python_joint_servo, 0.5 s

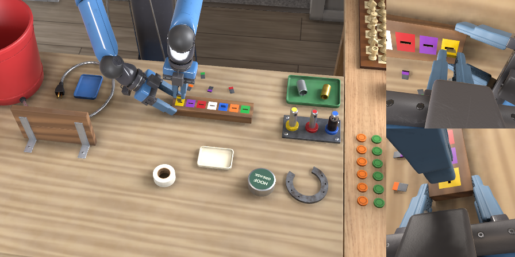R joints -22 22 41 62 -50 -96, 512 123 26, 13 78 -61, 99 -16 0, 60. L joints -7 12 80 5 -91 -3, 511 145 69, 1 -9 -100, -17 -98 9, 14. Torso joints 799. Camera 1647 278 1338, -62 -6 -79, -2 100 -5
right.servo_j([-0.389, 0.384, 0.712, 1.087, -0.865, -1.670])
right.gripper.move(0.060)
left.servo_j([-0.117, 0.215, 1.393, 0.089, -1.588, -0.049])
left.gripper.move(0.014)
torso.move(0.799)

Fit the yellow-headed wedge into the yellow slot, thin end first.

right.servo_j([-0.391, 0.388, 0.699, 1.087, -0.859, -1.674])
right.gripper.move(0.050)
left.servo_j([-0.112, 0.162, 1.442, 0.094, -1.521, -0.053])
left.gripper.move(0.004)
